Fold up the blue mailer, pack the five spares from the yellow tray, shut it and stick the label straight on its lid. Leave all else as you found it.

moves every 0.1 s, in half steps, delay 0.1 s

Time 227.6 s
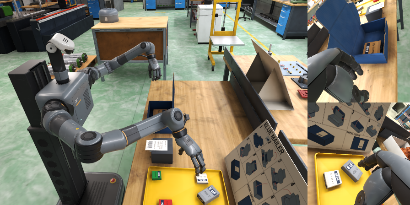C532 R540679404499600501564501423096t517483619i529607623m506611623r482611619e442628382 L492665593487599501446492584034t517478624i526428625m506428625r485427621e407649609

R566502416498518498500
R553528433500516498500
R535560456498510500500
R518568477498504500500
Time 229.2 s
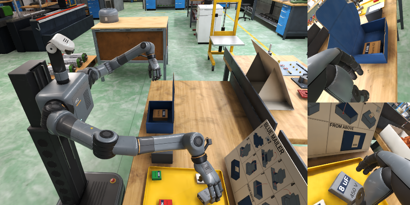C532 R553698386500600500550500414079t517496624i528591625m506593625r483593621e450639394 L492665593487599501446492584034t517478624i526428625m506428625r485427621e407649609

R500520500t500509500m500495500r500495500
R498520500t500503500i500495500m500499500
R498520500i500499500m500498500r500498500
R500518500t500503500r500499500
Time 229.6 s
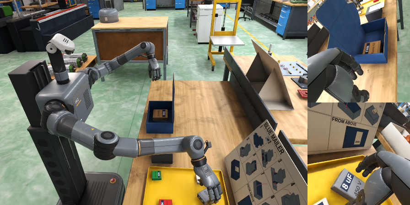C532 R553703387500600500551500414070t517502624i527587625m506589625r484589621e450641395 L492665593487599501446492584034t517478624i526428625m506428625r485427621e407649609

R500518500t500506500i500497500m500498500e506502506
R500516500t500500499i500500499m500499500
R500512500t500499500i500499500
Rt500500499i500502500
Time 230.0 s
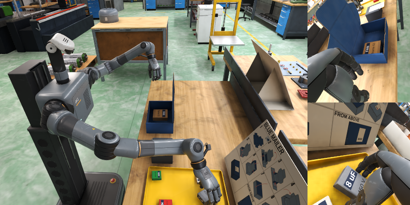C532 R553706387500600500551500414067t517504624i527587624m506588625r484588621e450642396 L492665593487599501446492584034t517478624i526428625m506428625r485427621e407649609

R500502500t500502500
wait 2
Rt500504500i500497500m500497500r500497500
Rt500509500i499491500m500492500r501491500
Rt500512500i499488500m500488500r501488500
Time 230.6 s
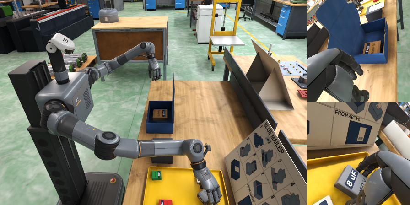C532 R553706387500600500551500414058t517509624i527584625m506585625r484585621e450642396 L492665593487599501446492584034t517478624i526428625m506428625r485427621e407649609

Rt500511500i499488500m500488500r501488500
Rt500510500i499493500m500490500r501490500
Rt500502500i500499500m500500499r500499500
Rt500511499i500497499m500501499r500499500
